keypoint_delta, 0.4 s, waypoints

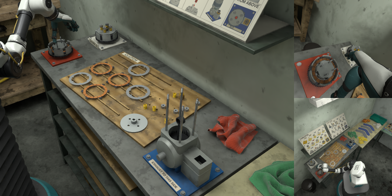R -400 640 1314, 5 100 0, 39 -2 92, 96, tips 15 -21 118, 21 117 119, 4 115 120, -13 116 117, -28 112 97. Base. Camera 759, 0 61 79, 100 0 0

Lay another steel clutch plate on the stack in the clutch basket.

R505501497501499505498499497t500500500i500501500m500500500r500500500l500501499 B481454388
